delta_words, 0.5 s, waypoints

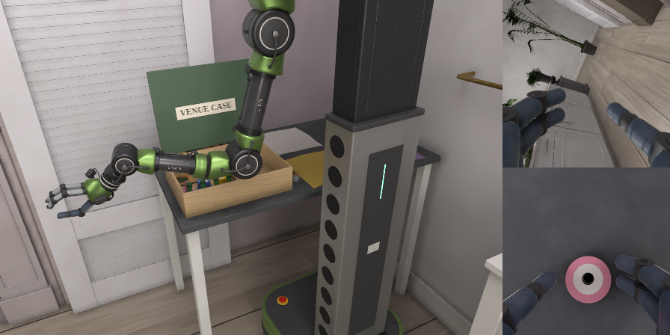R 389 678 1666, -19 87 46, 93 0 38, 62, tips 0 -40 145, 12 39 147, -12 39 146. L -567 570 880, -88 21 -41, 5 93 37, 44, tips 0 31 146, 12 -30 147, -12 -30 147. Base. Camera 715, -2 46 89, 100 4 0

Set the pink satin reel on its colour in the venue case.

R right 1 down 13 near 3 cw 1 open 1t500500500i500500500m500500500 L right 0 tipaway 0 open 1t500500500i500499500m500499500 B500500500
